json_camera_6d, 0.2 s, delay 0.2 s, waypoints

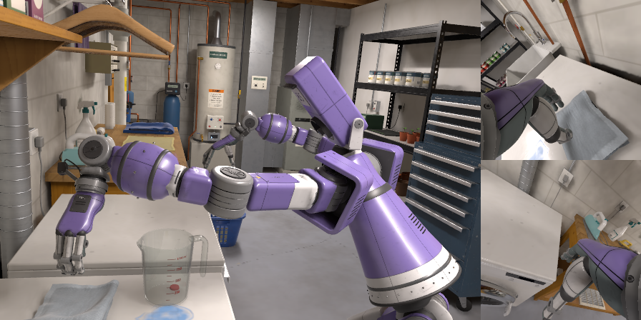R -84 27 1647, -7 97 21, -99 -9 6, 96, tips 15 -12 123, 21 103 125, 3 107 125, -13 107 122. L -339 205 830, -6 95 30, 7 -29 95, 48, tips 15 -15 124, 21 -78 125, 4 -79 125, -12 -79 121. Camera 529, 7 -97 -21
{"right": {"position": [-0.084, 0.027, 1.647], "rotation": [-0.073, 0.210, -0.975, -0.995, -0.085, 0.056], "gripper": 0.096, "thumb": [0.015, -0.012, 0.123], "index": [0.021, 0.103, 0.125], "middle": [0.003, 0.107, 0.125], "ring": [-0.013, 0.107, 0.122]}, "left": {"position": [-0.339, 0.205, 0.830], "rotation": [-0.996, -0.080, 0.048, 0.070, -0.294, 0.953], "gripper": 0.048, "thumb": [0.015, -0.015, 0.124], "index": [0.021, -0.078, 0.125], "middle": [0.004, -0.079, 0.125], "ring": [-0.012, -0.079, 0.121]}}

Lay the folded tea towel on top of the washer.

{"right": {"position": [-0.084, 0.027, 1.647], "rotation": [-0.068, 0.213, -0.975, -0.995, -0.084, 0.051], "gripper": 0.096, "thumb": [0.015, -0.012, 0.123], "index": [0.021, 0.106, 0.124], "middle": [0.004, 0.107, 0.125], "ring": [-0.013, 0.106, 0.122]}, "left": {"position": [-0.339, 0.172, 0.921], "rotation": [-0.980, -0.105, 0.166, 0.187, -0.231, 0.955], "gripper": 0.048, "thumb": [0.015, -0.015, 0.125], "index": [0.021, -0.080, 0.125], "middle": [0.004, -0.079, 0.125], "ring": [-0.013, -0.078, 0.122]}}
